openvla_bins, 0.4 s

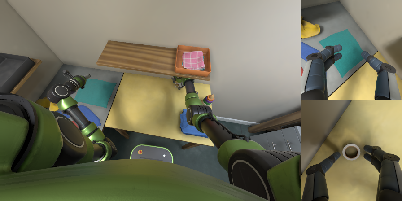R 235 -141 1027, 11 41 91, 58 71 -39, 57, tips 0 -37 146, 12 37 147, -12 37 146. L -440 -128 740, -32 -24 92, 77 -63 10, 47, tips 0 33 145, 12 -31 146, -12 -32 147. Base. Camera 869, 0 -46 -89

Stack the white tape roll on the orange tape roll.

128 128 129 128 128 128 105 128 132 128 128 125 128 128 125 128 128 128 128 128 128 128 95 128 128 128 128 128 128 128 128 128 128 128 128
